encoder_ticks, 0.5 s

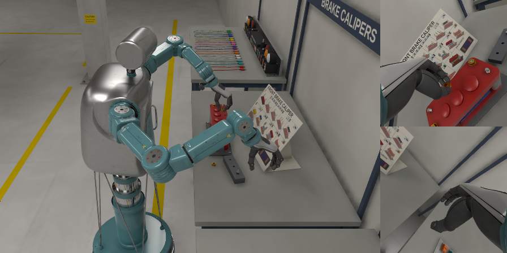R joints 93 62 -60 86 78 -79 11, 578 -392 318, 0 0 -100, 98 17 0, 59, tips 15 10 125, 24 84 125, 6 84 125. L joints 117 62 -114 125 60 -59 64, 486 240 194, 0 0 -100, -99 15 0, 10, tips 14 -33 124, 24 -57 125, 6 -59 125. Torso joints 299. Base. Camera 332 -1353 1074, -1 85 -53, 100 2 1
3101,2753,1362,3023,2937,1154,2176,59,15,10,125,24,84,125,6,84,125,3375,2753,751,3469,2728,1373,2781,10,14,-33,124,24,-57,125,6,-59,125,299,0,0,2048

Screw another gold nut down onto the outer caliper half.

3101,2753,1362,3023,2937,1154,2176,59,15,10,125,24,84,125,7,84,125,3361,2709,768,3500,2711,1354,2827,0,14,-41,123,23,-56,125,6,-53,123,299,0,0,2048
